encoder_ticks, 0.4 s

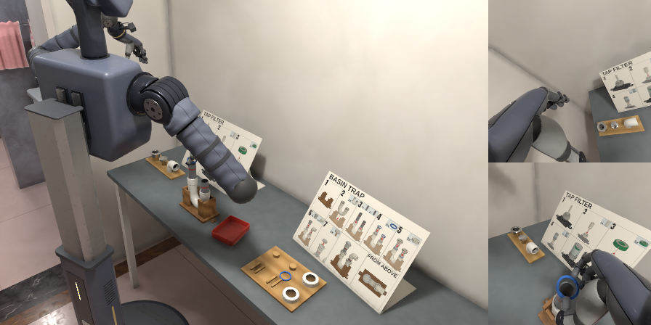R joints 10 43 -49 126 18 -55 64, 392 -68 227, -5 43 -90, 99 14 1, 22, tips 17 21 107, 17 71 108, 7 44 67, -10 42 59, -21 40 54. L joints 73 63 -45 124 69 -97 50, 484 272 545, 0 0 -100, -100 0 0, 96, tips 15 12 123, 21 -106 124, 4 -106 125, -13 -107 122, -28 -104 102. Torso joints 919. Base. Camera -703 -885 1001, 77 41 -50, 48 -87 3
2167,2537,1494,3486,2256,1419,2772,22,17,21,107,17,71,108,7,44,67,-10,42,59,-21,40,54,2884,2763,1535,3454,2834,939,2619,96,15,12,123,21,-106,124,4,-106,125,-13,-107,122,-28,-104,102,919,0,0,2048

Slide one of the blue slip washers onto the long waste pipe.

2174,2495,1464,3480,2167,1334,2761,7,17,24,106,17,68,107,7,44,68,-10,42,59,-21,41,54,2885,2762,1534,3454,2834,938,2620,96,15,12,123,21,-106,124,4,-106,125,-13,-107,122,-28,-104,102,919,0,0,2048
